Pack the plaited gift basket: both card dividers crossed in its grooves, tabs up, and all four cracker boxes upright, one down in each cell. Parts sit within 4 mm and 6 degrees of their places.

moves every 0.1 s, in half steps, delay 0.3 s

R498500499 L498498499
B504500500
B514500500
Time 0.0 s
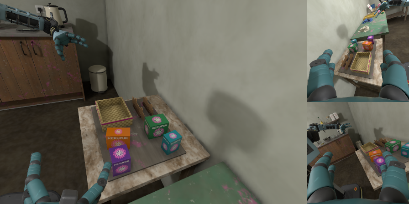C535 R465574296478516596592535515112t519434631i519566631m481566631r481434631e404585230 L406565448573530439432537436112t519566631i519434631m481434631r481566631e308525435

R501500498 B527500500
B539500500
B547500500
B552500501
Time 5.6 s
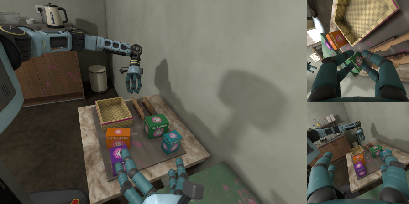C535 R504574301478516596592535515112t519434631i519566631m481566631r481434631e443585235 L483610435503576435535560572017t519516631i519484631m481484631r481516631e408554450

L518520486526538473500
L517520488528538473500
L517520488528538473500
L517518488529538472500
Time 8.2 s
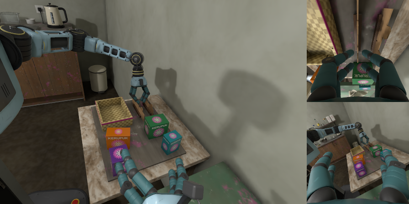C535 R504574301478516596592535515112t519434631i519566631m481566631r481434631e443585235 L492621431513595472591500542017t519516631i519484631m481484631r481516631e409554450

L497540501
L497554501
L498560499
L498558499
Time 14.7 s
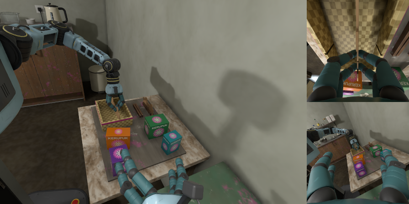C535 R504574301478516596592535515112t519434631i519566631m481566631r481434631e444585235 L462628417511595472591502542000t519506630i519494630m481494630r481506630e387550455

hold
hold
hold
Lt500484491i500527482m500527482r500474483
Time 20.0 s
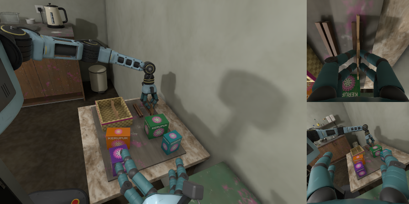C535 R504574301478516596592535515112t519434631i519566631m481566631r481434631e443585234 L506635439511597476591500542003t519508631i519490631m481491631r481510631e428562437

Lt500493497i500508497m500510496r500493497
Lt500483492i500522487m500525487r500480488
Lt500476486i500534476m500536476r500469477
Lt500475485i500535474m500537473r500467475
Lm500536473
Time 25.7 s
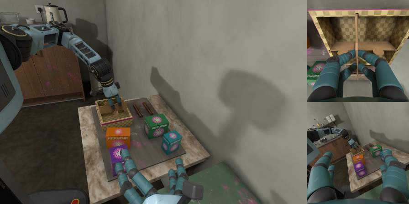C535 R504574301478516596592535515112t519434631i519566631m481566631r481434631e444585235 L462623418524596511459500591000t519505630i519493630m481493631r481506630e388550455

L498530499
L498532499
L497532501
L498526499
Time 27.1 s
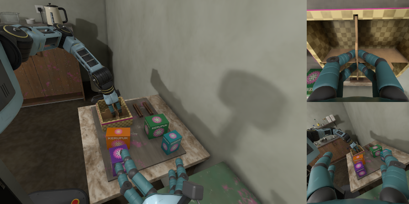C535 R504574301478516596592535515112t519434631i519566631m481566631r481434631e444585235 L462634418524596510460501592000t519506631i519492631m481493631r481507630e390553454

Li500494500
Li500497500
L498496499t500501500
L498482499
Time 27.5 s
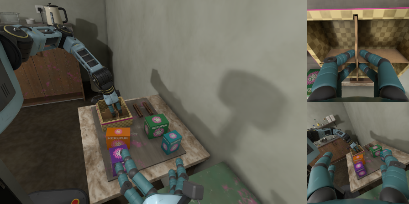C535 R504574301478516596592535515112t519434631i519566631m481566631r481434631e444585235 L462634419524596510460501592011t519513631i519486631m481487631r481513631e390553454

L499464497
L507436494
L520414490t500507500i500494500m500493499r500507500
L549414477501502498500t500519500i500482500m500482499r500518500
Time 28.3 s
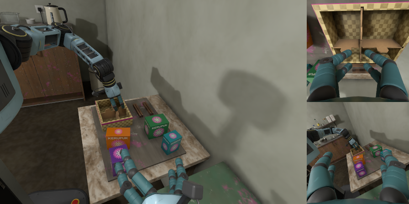C535 R504574301478516596592535515112t519434631i519566631m481566631r481434631e444585235 L467621416525596510460501592037t519527631i519474631m481474631r481526631e391551454

L630488436504500491500t500503500e627524443
L630490436504502491500
L628490437504502491500
L615492444504502491500
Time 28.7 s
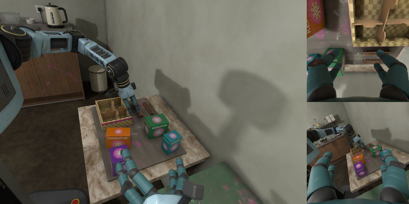C535 R505574301478516596592536515112t519434631i519566631m481566631r481434631e444585235 L486616408527596511460500592084t519550631i519450631m481450631r481550631e408556450

L598494451
L572496465
L549496477503500495500
L527498486
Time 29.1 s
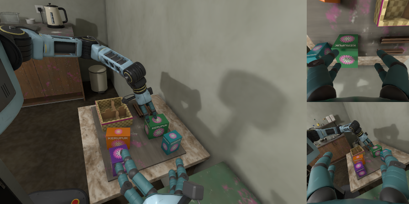C535 R504574301478516596592535515112t519434631i519566631m481566631r481434631e443585234 L505615399530594513461500592086t519551631i519449631m481450631r481550631e426559439

L514500493
hold
hold
hold
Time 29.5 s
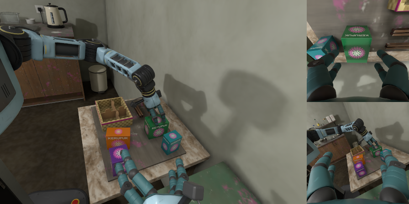C535 R504574301478516596592535515112t519434631i519566631m481566631r481434631e443585234 L513615395532594514461499592086t519551631i519449631m481450631r481550631e434559432

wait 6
L496512503
L496526503
L498546504
L499554502
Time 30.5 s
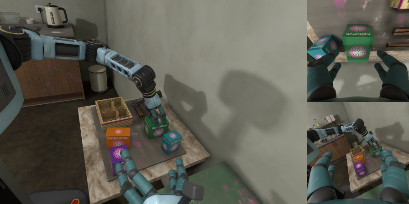C535 R504574301478516596592535515112t519434631i519566631m481566631r481434631e443585234 L514615394533593515461499592086t519551631i519449631m481450631r481550631e434560432

L497550501
L498536499
L498520499
hold
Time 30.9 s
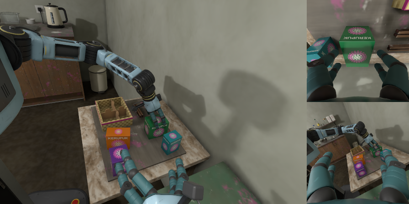C535 R504574301478516596592535515112t519434631i519566631m481566631r481434631e443585234 L514621395532593515461499592086t519551631i519449631m481450631r481550631e434562431

hold
Lt500494500i500506500m500506500r500494500
Lt500488500i500512500m500512500r500488500
Lt500488500i500512500r500488500
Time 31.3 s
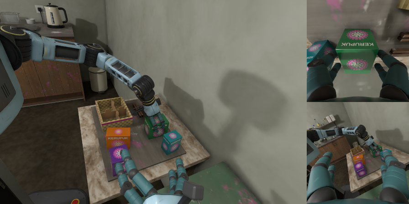C535 R504574301478516596592535515112t519434631i519566631m481566631r481434631e443585234 L514625395533593515461499592086t519551631i519449631m481450631r481550631e434564431

Lt500497500i500505500m500505500r500495500
Lt500494500i500511500m500512500r500489500
Lt500488499i500520498m500521498r500480498
Lt500485498i500524497m500525497r500476497
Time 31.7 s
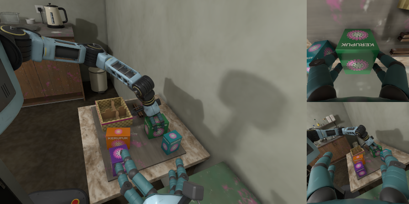C535 R504574301478516596592535515112t519434631i519566631m481566631r481434631e443585234 L514625395533593515461499592069t519542631i519457631m481457631r481543631e434564431

Lr500476497
Lt500487499m500523497
Lt500488499i500521497m500522497r500478497
Li500520498m500521498r500480498
Lt500489500i500519498m500520498
Lr500481498
L497496501t500490499i500518498m500519498
L497482501t500489499i500519498m500520498r500480498
L496464500t500488499i500521498m500521497r500479497
L490434502498504499500
L481408507498510499500e488460525
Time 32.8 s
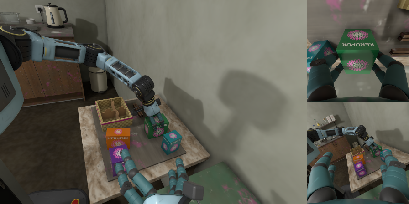C535 R504574301478516596592535515112t519434631i519566631m481566631r481434631e443585234 L514625395533593515461499592065t519540631i519459631m481459631r481541631e434564431

L463396518500522500500
L446402525500534500500
L431428534500542500500t500489499i500520498r500480498
L422454538500548500500
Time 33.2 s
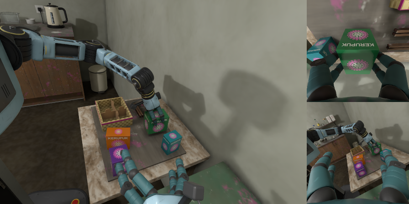C535 R505574301478516596592536515112t519434631i519566631m481566631r481434631e443585234 L513615395534593513464500593065t519540631i519459631m481459631r481541631e433561433

L419478539500550500500
L417492540501550503500
L418498538501552503500
L418500538501552503500
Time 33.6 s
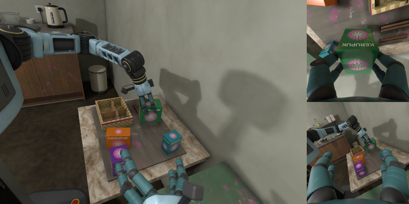C535 R504574301478516596592535515112t519434631i519566631m481566631r481434631e443585234 L503604400536593505485500599065t519540631i519459631m481459631r481541631e423555442

L418500538500552500500
L417500540500552500500
L417500540500552500500
L418500538499552502500
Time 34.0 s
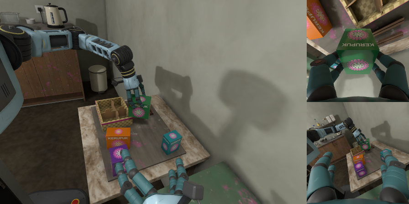C535 R504574301478516596592535515112t519434631i519566631m481566631r481434631e443585235 L490604406536593496513499599065t519540631i519459631m481459631r481541631e409553450

L418500538499552502500
L419500539499550502500
L419500539500550500500
L419500539500552500500
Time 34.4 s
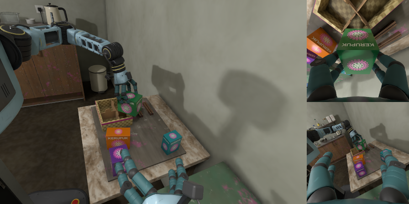C535 R504574301478516596592535515112t519434631i519566631m481566631r481434631e443585235 L478604412533593486540500592065t519540631i519459631m481459631r481541631e393549454

L418500538500552500500
L418500538502552501500
L418500537500552500500
L421500536500550500500e441486485
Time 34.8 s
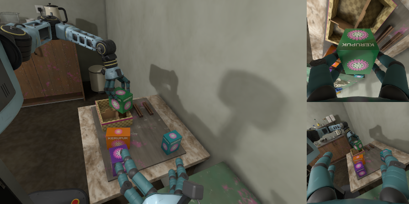C535 R504574301478516596592535515112t519434631i519566631m481566631r481434631e444585235 L466604418528593478563500577065t519540631i519459631m481459631r481541631e379544455

L429500533500546500500
L440500529500538500500
L455500521499528502500
L469498514501520503500
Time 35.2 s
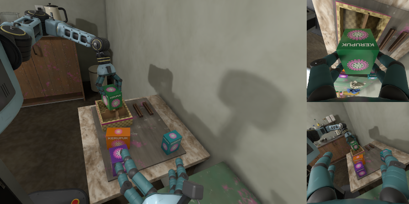C535 R504574301478516596592535515112t519434631i519566631m481566631r481434631e444585235 L453605424521593471582499557065t519540631i519459631m481459631r481541631e368540453

L481498507
L489498504
L495498502500502500500
L496498500
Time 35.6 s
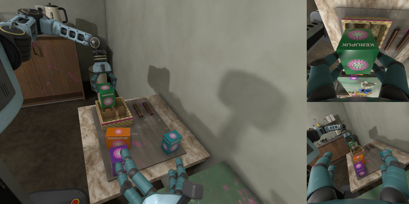C535 R504574301478516596592535515112t519434631i519566631m481566631r481434631e444585235 L446605427516593468590500544065t519540631i519459631m481459631r481541631e363539451

hold
hold
hold
hold
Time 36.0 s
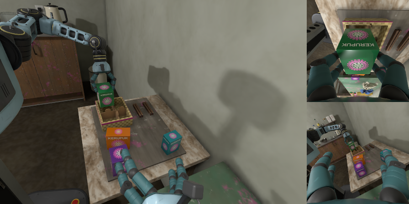C535 R504574301478516596592535515112t519434631i519566631m481566631r481434631e444585235 L445605428515593468591500542065t519540631i519459631m481459631r481541631e362539451

L499498497
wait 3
L500512496500502500500
L500528496
L500550496
L499564497
L499572497
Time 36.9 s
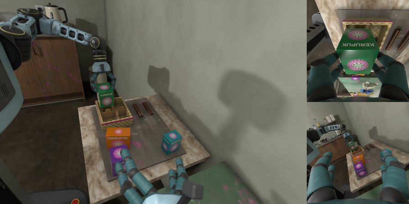C535 R504574301478516596592535515112t519434631i519566631m481566631r481434631e444585235 L446605427515593468591500542065t519540631i519459631m481459631r481541631e362539451

L496572498
L496560498
L496546498
L498530499
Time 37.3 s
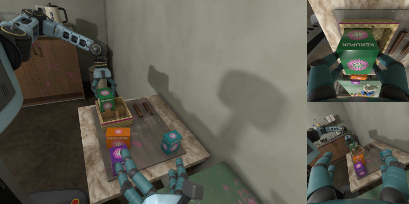C535 R504574301478516596592535515112t519434631i519566631m481566631r481434631e444585235 L446614427514593467591501541065t519540631i519459631m481459631r481541631e365540452

L498518499
hold
hold
hold
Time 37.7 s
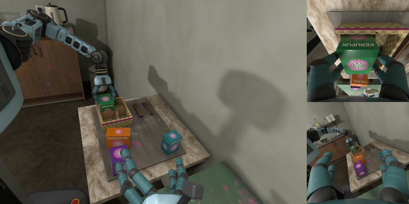C535 R504574301478516596592535515112t519434631i519566631m481566631r481434631e444585235 L446623427514593467591500541065t519540631i519459631m481459631r481541631e368541453

hold
L498500499t500494500i500510500m500510500r500490500
Lt500499500i500499500m500499500r500499500
Lt500502500i500498500m500498500r500502500
Lt500504500i500496500m500496500r500504500
Lt500508500i500494500m500494500r500507500
Lt500507500i500494500m500494500r500507500
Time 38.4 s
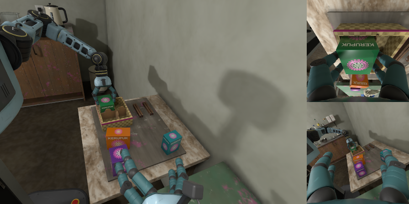C535 R504574301478516596592535515112t519434631i519566631m481566631r481434631e444585235 L446624427515593468591500542068t519541631i519457631m481458631r481542631e368541453

Lt500504500i500497500m500496500r500504500
hold
L498490499
L498474499t500499500
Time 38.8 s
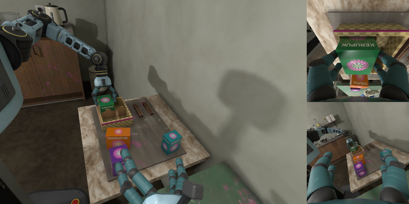C535 R504574301478516596592535515112t519434631i519566631m481566631r481434631e444585235 L446624427515593468591500542081t519549631i519452631m481452631r481548631e368541453

L505458485504502500500
L517448459510506502500
L532450427520512505500t500512500i500488500m500488500r500512500
L548466399529516509500t500517501i500483500m500483500r500517500
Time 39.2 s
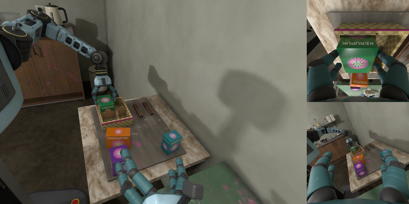C535 R504574301478516596592535515112t519434631i519566631m481566631r481434631e444585235 L446622427515594468591500542081t519549631i519451631m481451631r481549631e368541453

L557482381535518510500t500514500
L562492370538520509500t500507499
L564494364540520508500e694566479
L565496363540520508500e706558454
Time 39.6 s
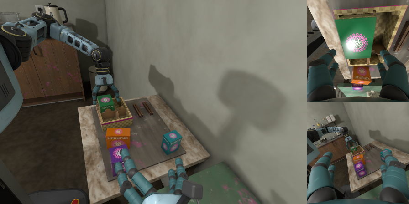C535 R504574301478516596592535515112t519434631i519566631m481566631r481434631e444585235 L451616416509597477593499536107t519562632i519439632m481439632r481561632e373543454

L565496363540520508500
L564496364540522508500
L559496371539520507500
L550496384534518507500
